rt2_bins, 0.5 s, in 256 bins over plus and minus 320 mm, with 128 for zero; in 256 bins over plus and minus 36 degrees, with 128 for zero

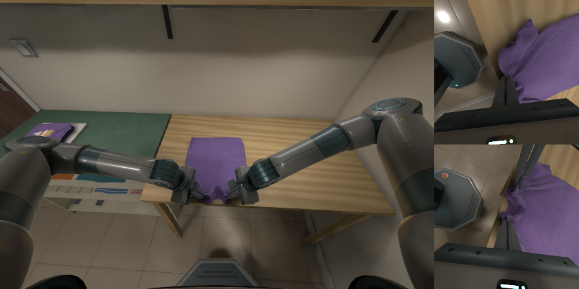R 432 -58 37, 15 32 -93, 97 14 21, 3. L 432 74 37, 16 -32 -93, 97 -14 21, 3. Base. Head 0 48. Camera 134 0 693, 67 0 -75, 0 -100 0

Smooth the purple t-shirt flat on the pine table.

0 127 126 133 128 128 128 204 127 130 133 128 128 128 204 128 128 128 128 128
